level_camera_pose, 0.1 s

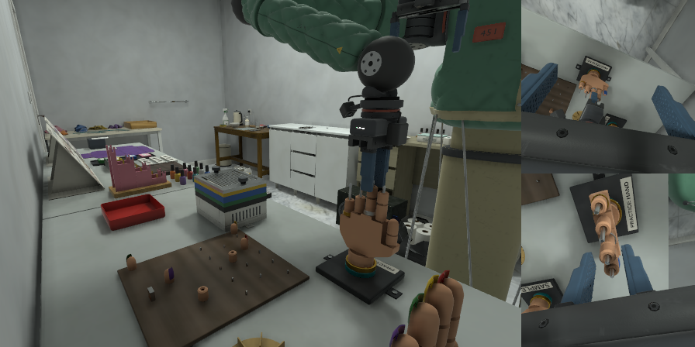R 210 159 496, 0 100 0, 79 0 61, 32. L 355 -95 648, 0 100 0, 75 0 -66, 110. Base. Camera 1167, 0 27 96, 100 2 0
R553540374500600500579500561032 L589476412500600500575500434110 B500500500

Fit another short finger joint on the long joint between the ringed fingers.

R550532374
